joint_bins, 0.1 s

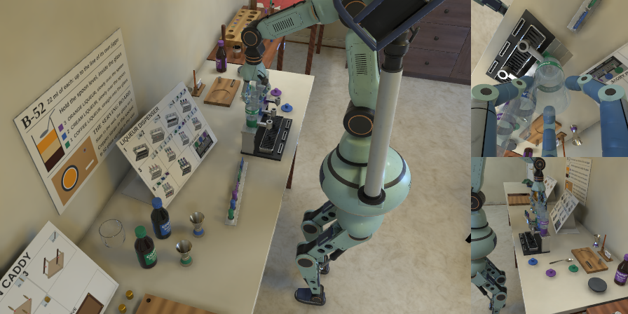R joints 7 1 112 1 60 -18, 384 -48 255, -1 0 -100, 98 19 -1, 48, tips 0 -32 147, 28 16 146, -28 16 146. Torso joints 288. Base. Camera 112 1165 1094, 20 -71 -68, -96 -27 0

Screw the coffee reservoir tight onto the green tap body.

128 128 128 128 128 168 60 128 128 128 128 128 128 128 128 128 128 128 128 128
